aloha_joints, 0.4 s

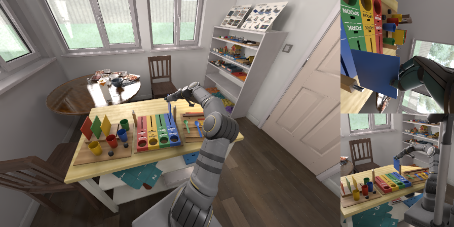R joints 69 42 46 70 30 55 -142, 579 -255 218, 72 -20 -67, 28 96 2, 1, tips 13 32 104, 17 46 106, 3 45 106. Torso joints 478. Base. Head -33 39. Camera 11 111 661, 65 -43 -63, -55 -83 0
[1.209, 0.730, 0.796, 1.223, 0.529, 0.963, -2.470, 0.01, 0.013, 0.032, 0.104, 0.017, 0.046, 0.106, 0.003, 0.045, 0.106, 0.478, 0.000, 0.000, 0.000, -0.583, 0.687]

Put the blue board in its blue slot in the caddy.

[1.244, 0.827, 0.818, 1.289, 0.542, 0.917, -2.627, 0.00, 0.013, 0.041, 0.101, 0.017, 0.040, 0.104, 0.003, 0.042, 0.104, 0.478, 0.000, 0.000, 0.000, -0.583, 0.687]
